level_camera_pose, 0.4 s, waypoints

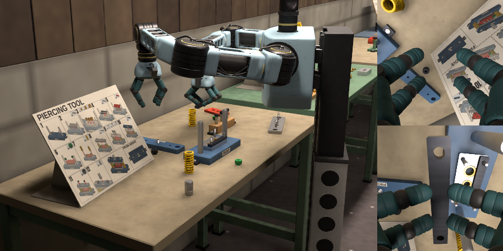R 49 505 1831, -1 100 1, 89 1 -45, 12, tips 19 -14 107, 19 14 108, -19 14 108, -19 -14 107. L -133 420 1601, 1 100 0, -95 0 -31, 34, tips 19 25 131, 19 -25 131, -19 -25 131, -19 25 131. Base. Camera 665, 0 30 95, 100 1 0
R512626708499600501589501455012t500500500i500500500m500500500r500500500 L467605650501600500405500469034t500500500i500500500m500500500r500500500 B500500500

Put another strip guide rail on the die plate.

R517644694500600500585500447000t500503498i500494496m500492495r500507496 L467605650500600500405500469034
